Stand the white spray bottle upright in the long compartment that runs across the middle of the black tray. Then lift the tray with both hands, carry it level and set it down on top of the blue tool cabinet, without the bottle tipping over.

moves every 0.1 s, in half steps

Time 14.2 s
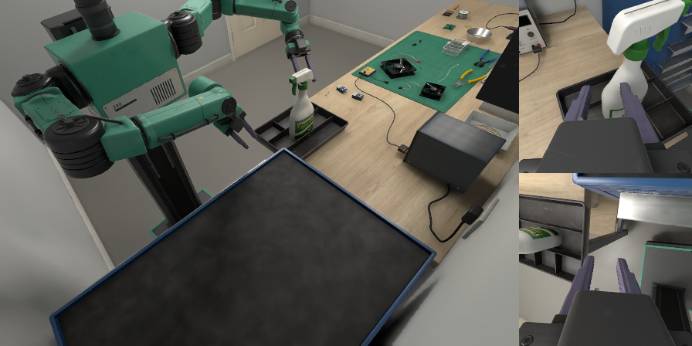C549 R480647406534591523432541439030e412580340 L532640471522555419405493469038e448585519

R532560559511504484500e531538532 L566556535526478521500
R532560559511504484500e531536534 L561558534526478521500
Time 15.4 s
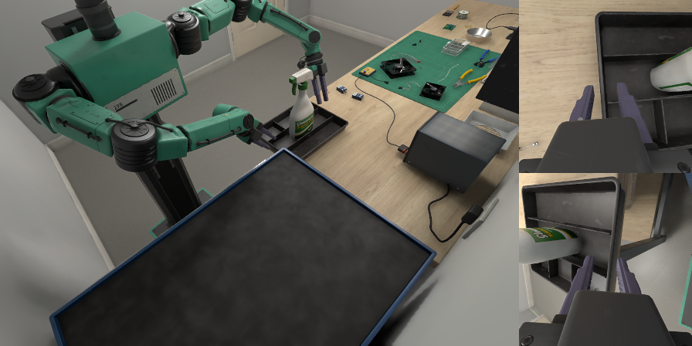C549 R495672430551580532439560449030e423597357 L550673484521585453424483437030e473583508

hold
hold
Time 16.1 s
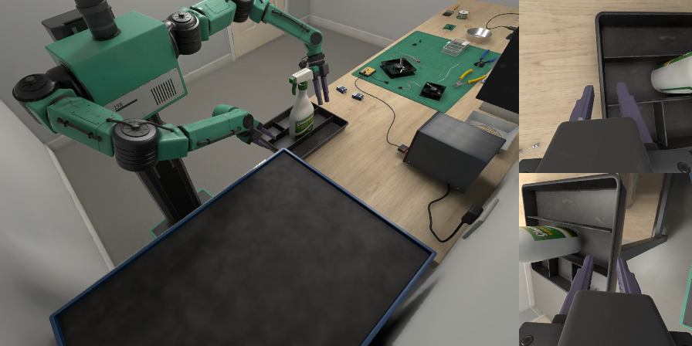C549 R495673431551579533439561449030e424598358 L551673482518588455424483437030e475583507

R504524512 L509522486509502506500
R508524507500500497500 L503532488
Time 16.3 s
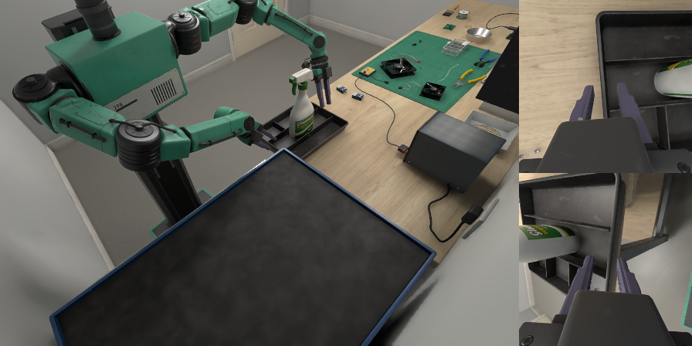C549 R496676432551579533439561449030e424600360 L552676481516590459424484437030e478584505

R508526507 L500536490
R506522508 L501532492502500499500
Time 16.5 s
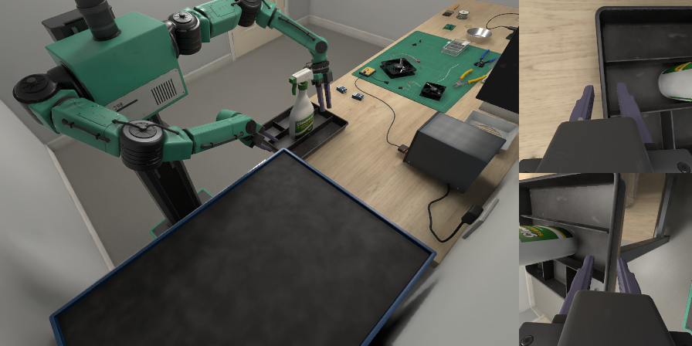C549 R497679433552579533440561449030e424602362 L553680480515590459424484437030e481585502

R502516506 L499524496
R501510502 L499516496
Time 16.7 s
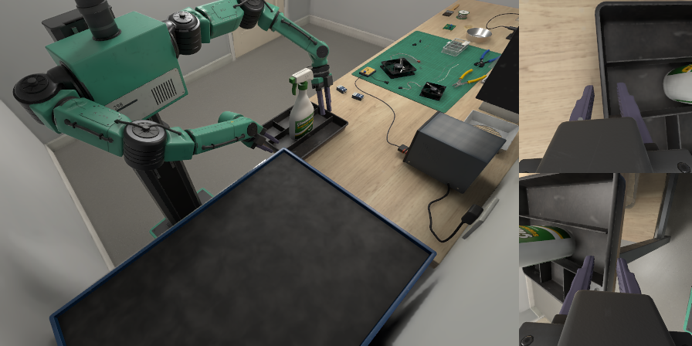C549 R498681434552579533440561449030e424603364 L553683479515590459424484437030e482586500

hold
hold
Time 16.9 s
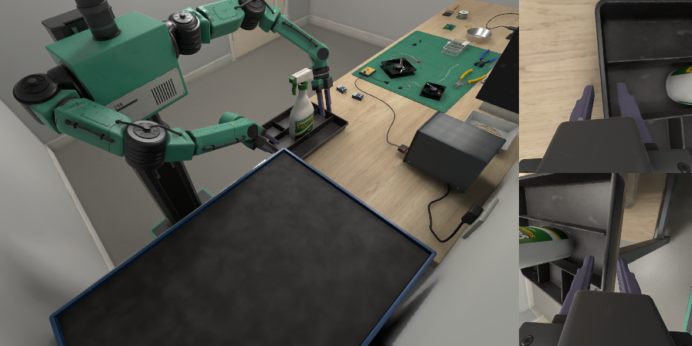C549 R498682434552579533440561449030e424604364 L553684479515590459424484437030e483587500

hold
R497498500500500500470 L497496500500500500470
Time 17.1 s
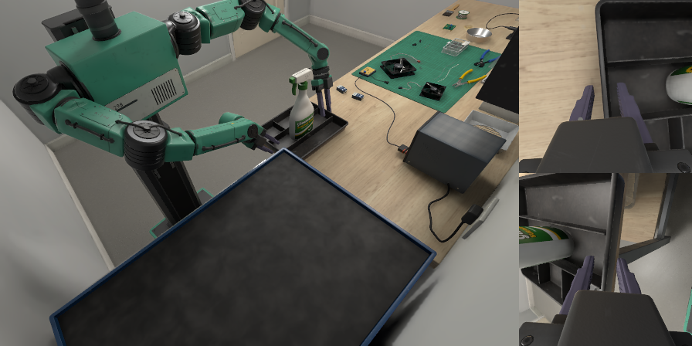C549 R498682434552579533440562449030e424604364 L553684479515590459424484437030e483587500

hold
hold
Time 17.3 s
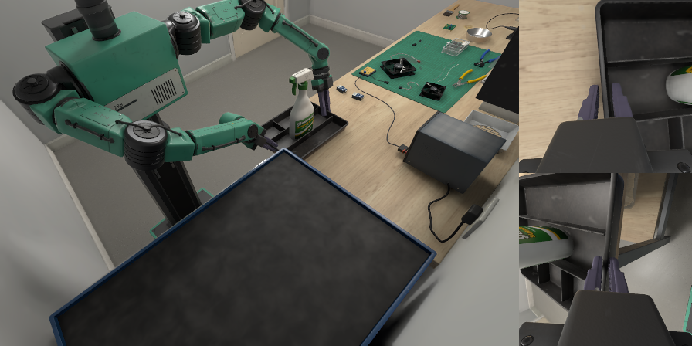C549 R498682434552579533440561449008e424604364 L554684479515590459424484437007e483587499

hold
hold
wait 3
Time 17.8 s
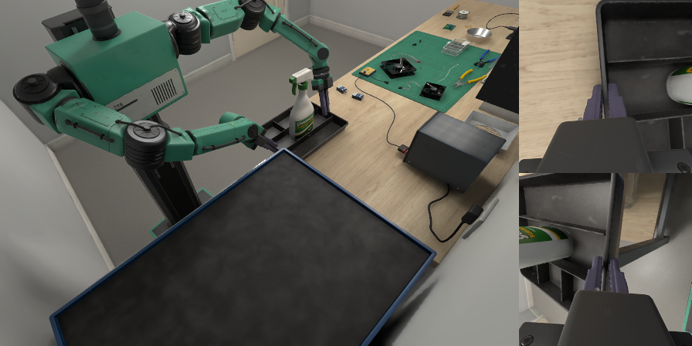C549 R498682434552579533440561449008e424604364 L554684479515590459424484437007e483587500

R498490501 L494490499
R498482501 L494482499
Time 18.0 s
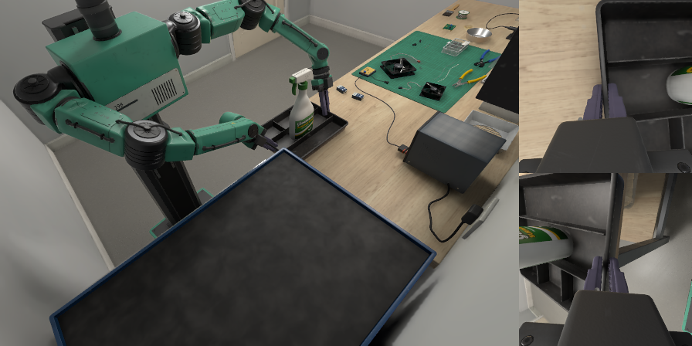C549 R498682434551579533439561449008e424604364 L554684479515590460424484436007e483587500

R497466500 L496466498
R494450499 L494450495
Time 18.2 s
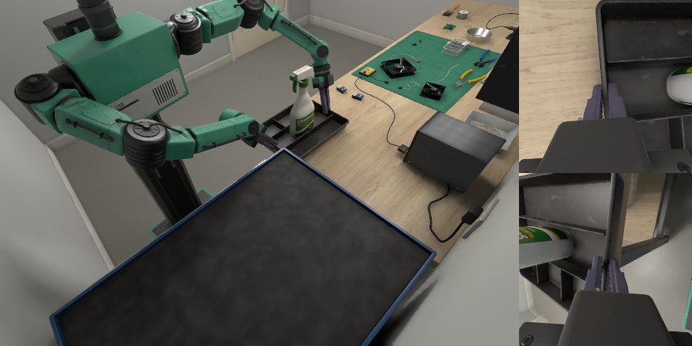C549 R498678434551579533439561449008e424602363 L554681479515590460424484437007e481586501

R494432495 L491432492
R492420489 L489420486
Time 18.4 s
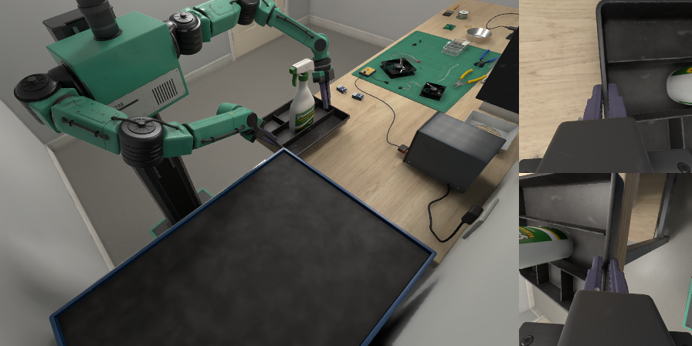C549 R498673433551579533439561449008e425599361 L554675478515590460424485437007e478584504

R491406484 L490406480
R491400482 L490400477
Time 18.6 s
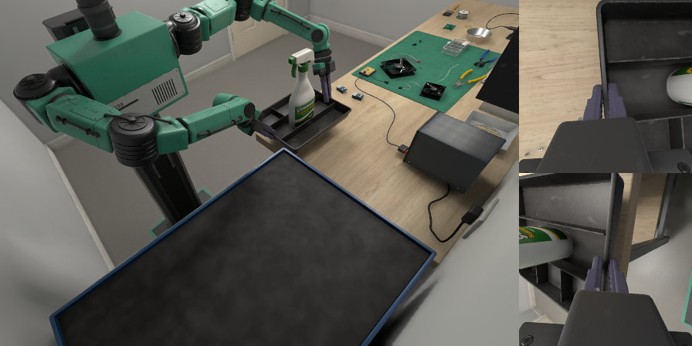C549 R497662431552579532439560449008e424594357 L553663476515591460424485436007e475582507

R490398477 L490400473
R489400468503500498500 L488402464497502500500
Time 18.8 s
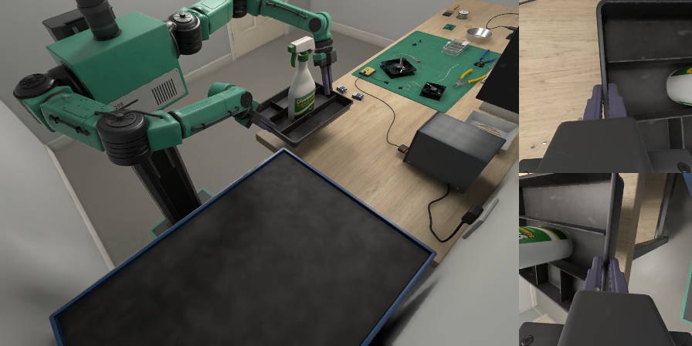C549 R497652428552579532439560449008e423588354 L552653473515591460424485436007e472580509

R486404458 L487408452e490502507
R483412448503502498500 L484416442
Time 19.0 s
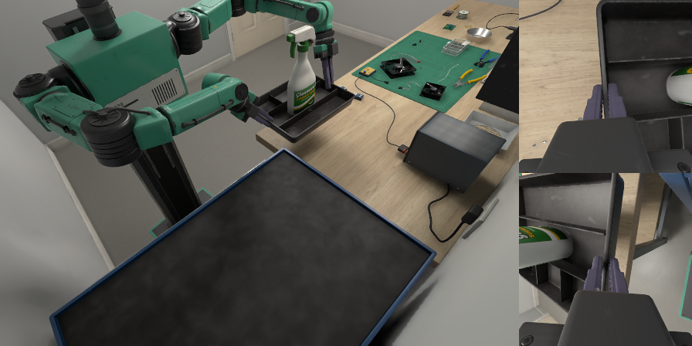C549 R495642423552579532439561449008e420584349 L551644468515591460424485437007e470580510

R479424436 L482428429496504498500
R478438427503502500500 L479440418
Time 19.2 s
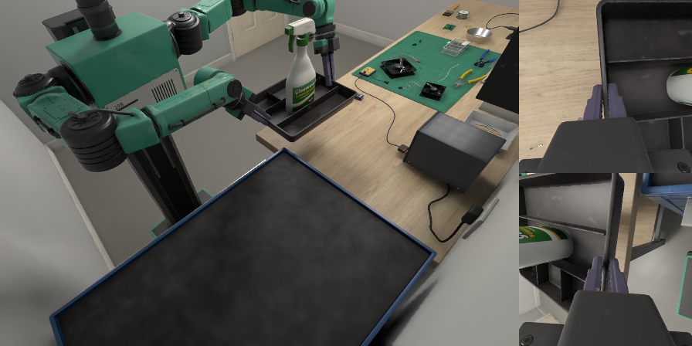C549 R493635416552579532439561450008e416580344 L550637460515591460424485437007e470580510

R475452419503504500500 L477454410497504500500
R473466413 L477468405497504500500
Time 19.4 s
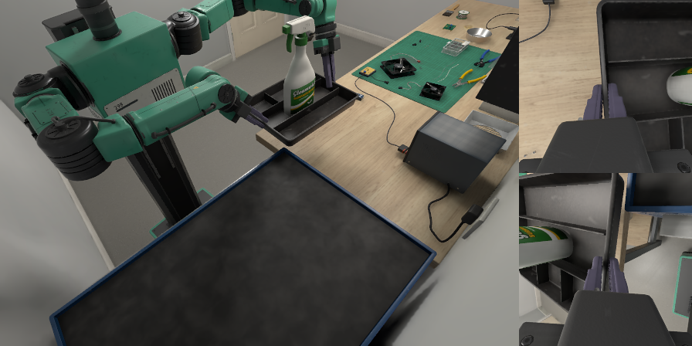C549 R491631407552579531438561451008e410579338 L548634450514591460423485438007e472580509

R473480410 L476482401497504500500
R472490409502504499500 L476488401497506500500
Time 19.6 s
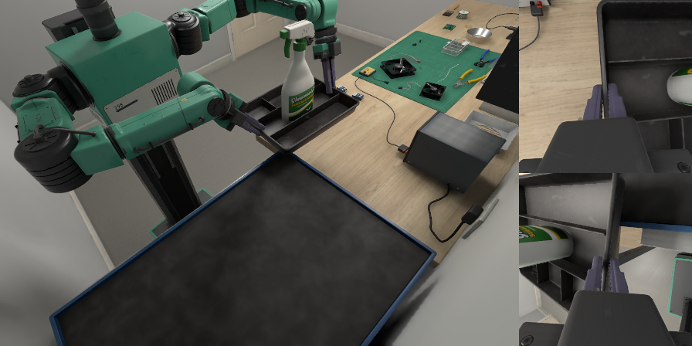C549 R488630397552579531437561451009e403580333 L546633439514591460422485439007e475580507

R472494409 L476492401
R473496408502504499500 L474496402497504500500
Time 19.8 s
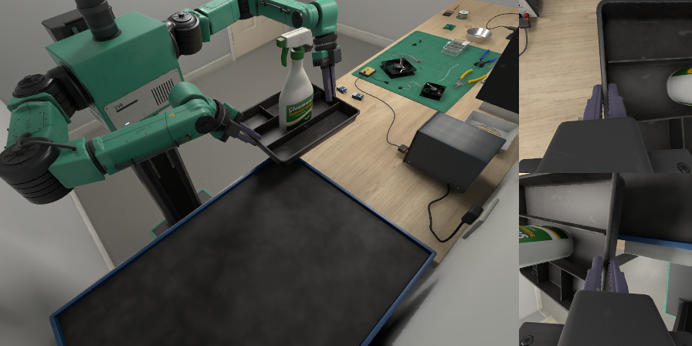C549 R486630387553579531437561452009e396581329 L544632429513591460422485440007e479581504

R472496409500504497500 L474496402497504500500
R472496409500504497500 L474496402
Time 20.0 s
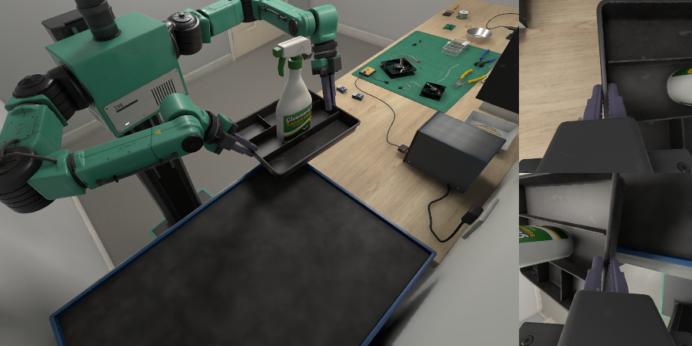C549 R483630377554579530436561453009e389583326 L542633418513591460421485441007e483582500

R472498409 L474496402497504500500
R473498408502504499500 L474496402497504500500
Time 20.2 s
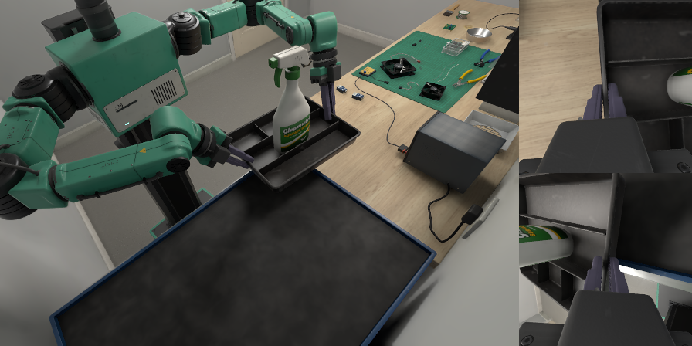C549 R481631367554579530436561453009e382584324 L539633408513591460420485442007e487583495

R475498409 L475498404496504501500
R473498410499504498500e456506495 L475498404496504501500
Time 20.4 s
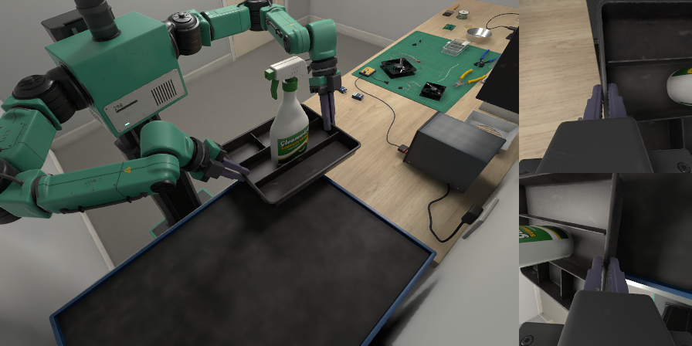C549 R478631357554579529435561454009e377586323 L537633397512590459420485443007e491585488

R473498410499504498500e458504497 L474498402497504500500
R473498408500504497500e464506499 L474496402497504500500e531508422
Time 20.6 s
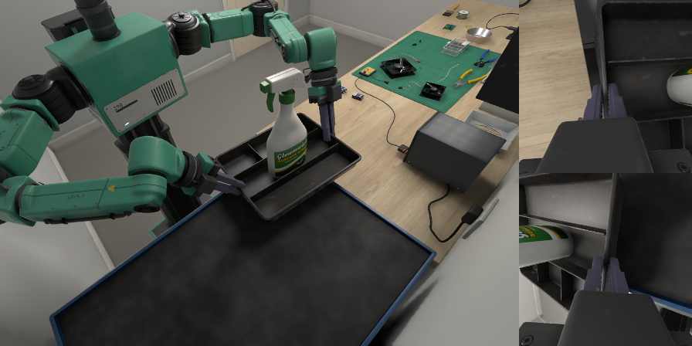C549 R476631347554579528435561455009e372586322 L535634387512590459419485443007e495587481

R473500408502504499500e470508500 L474498402497504500500e526504418
R475498409e476504501 L476498401497504500500
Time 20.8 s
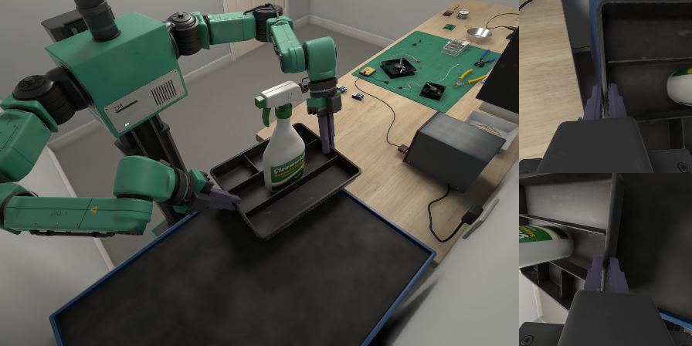C549 R473632337554579528434561456009e368587322 L533634376511590459418485444007e498587473

R473500410499504498500 L475498404497506500500
R475498414499504498500 L477498405
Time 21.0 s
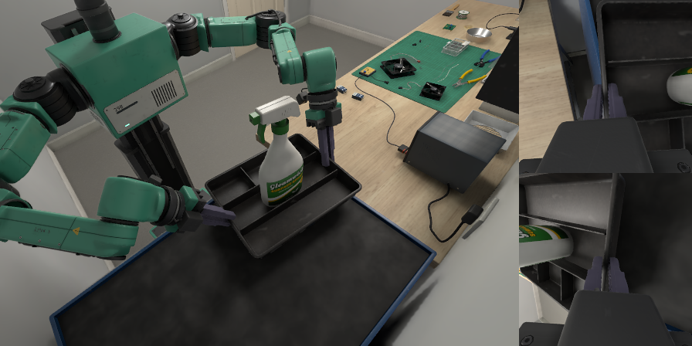C549 R471632327555579527434561456009e366587322 L531635365511590458417485446007e499588463

R476498421500504497500 L478498414497504500500
R480498430500504497500 L481496424
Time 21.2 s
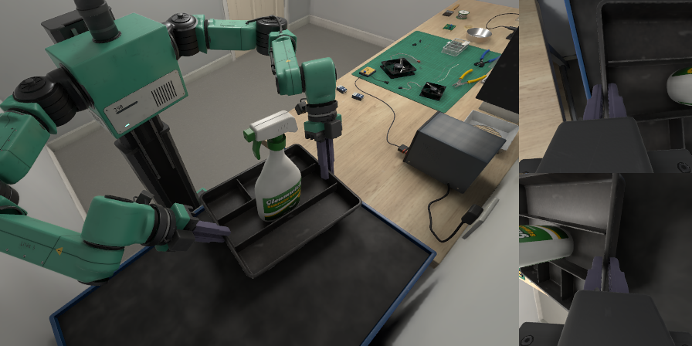C549 R469633321555579527434561457009e365588323 L530635358510590459417485446007e500589454

R482498443 L482496439497504500500
R486496458 L485496454
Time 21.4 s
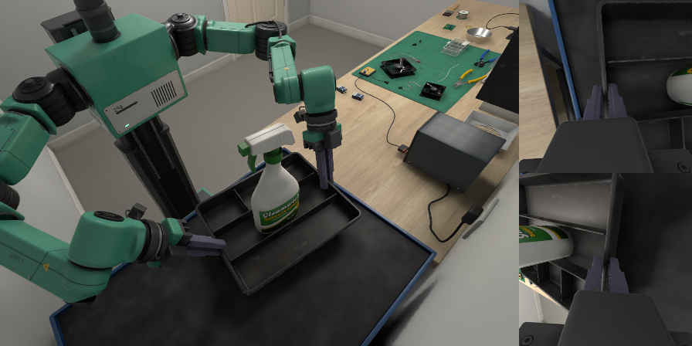C549 R466633312555579527433561458008e365589323 L528636349510590458417485447007e499589448

R491494474499502498500 L491496472
R496494488 L494496485
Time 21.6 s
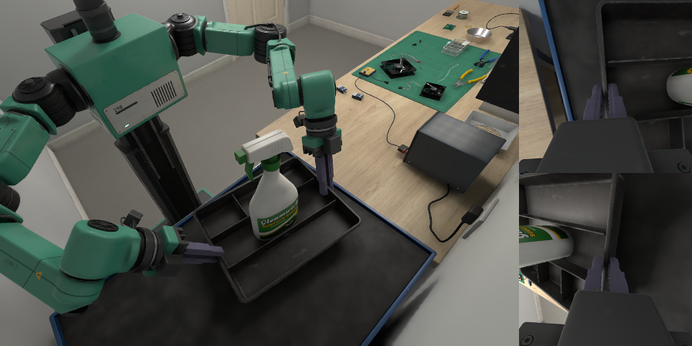C549 R466634310556579526433561458008e365589323 L527636346510590458416485447007e498589444

R498494497
L497494502
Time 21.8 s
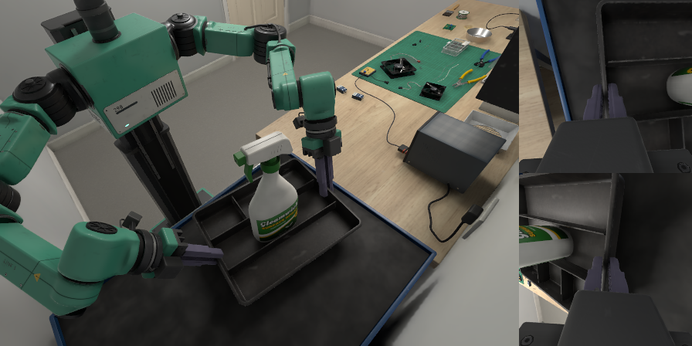C549 R466634309556579526433561458008e365589323 L527636346510590458416485447007e498589443

hold
hold
R499500506 L498500504
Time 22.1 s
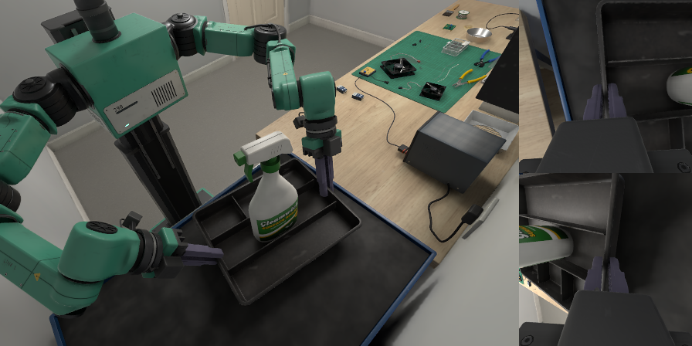C549 R466634309556579526433561458008e365589323 L527636346510590458416485448007e498589443

R499506506 L496508505
R499516506 L496518505
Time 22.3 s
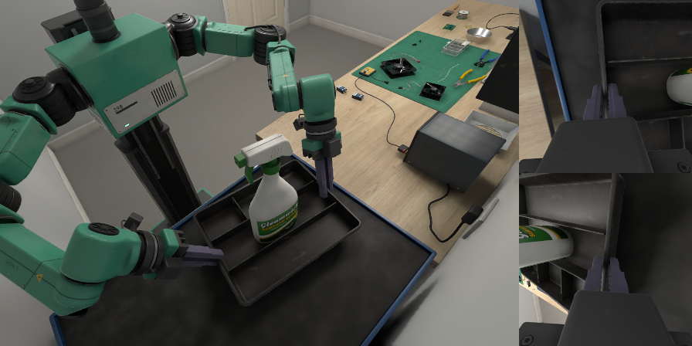C549 R466635309556579526433561458008e365589323 L527638346510590458416485447007e498589443

R499522506 L498524504e498508494
R499522506 L498524504e498506494
